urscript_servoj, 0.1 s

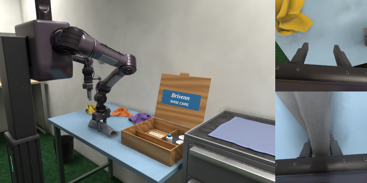R joints 69 14 -118 92 -57 -21 76, 341 -34 14, 0 0 -100, -100 0 0, 34. L joints 78 55 -97 103 -74 -11 112, 442 255 157, 1 0 -100, -42 -91 0, 60. Torso joints 860. Base. Camera -363 -1035 523, 71 68 -21, 69 -72 0
servoj([1.2062, 0.2458, -2.0650, 1.5974, -0.9936, -0.3742, 1.3348]) # right
rq_move(176) # right
servoj([1.3575, 0.9636, -1.6924, 1.7974, -1.2997, -0.1914, 1.9523]) # left
rq_move(116) # left
set_torso([0.860])
set_base([0.000, 0.000, 0.0000])

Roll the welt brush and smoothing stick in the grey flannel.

servoj([1.2258, 0.2603, -2.0487, 1.6330, -1.0205, -0.3712, 1.3535]) # right
rq_move(199) # right
servoj([1.3575, 0.9640, -1.6924, 1.7982, -1.2998, -0.1917, 1.9527]) # left
set_base([0.000, 0.000, -0.0001])
